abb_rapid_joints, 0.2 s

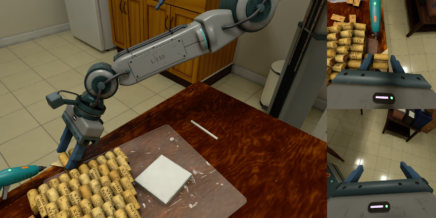R joints 5 17 106 41 -73 120, 583 -252 185, 54 41 -73, 81 -50 32, 110. L joints 39 19 31 -2 -40 -150, 746 543 28, 46 34 -82, 59 -80 0, 53. Torso joints 885. Camera 525 933 485, -2 -78 -62, -100 1 2
T_ROB_R: MoveAbsJ [4.7,17.1,105.6,40.7,-72.5,120.3], vmax, fine, tool0;
T_ROB_R: g_MoveTo 110.0;
T_ROB_L: MoveAbsJ [38.6,18.5,30.8,-2.2,-39.9,-150.1], vmax, fine, tool0;
T_ROB_L: g_MoveTo 53.1;
Set_torso [885.4];

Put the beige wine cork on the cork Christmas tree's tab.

T_ROB_L: MoveAbsJ [38.7,18.6,30.8,-2.2,-39.8,-150.2], vmax, fine, tool0;
T_ROB_L: g_MoveTo 58.1;
